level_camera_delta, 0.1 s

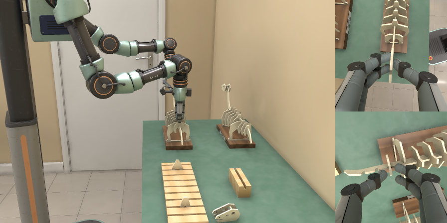R 53 422 1237, 1 99 16, 5 -17 98, 12, tips 0 -15 146, 12 14 147, -12 15 146. L 31 369 1537, 10 87 -49, -99 6 -10, 0, tips 0 9 144, 12 -7 146, -12 -7 146. Base. Camera 568, 0 30 95, 100 -1 0

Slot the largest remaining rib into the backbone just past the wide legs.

R506490501496547504503t500498500i500501500m500501500 L500500500t500481490i500514493m500515493 B500500500
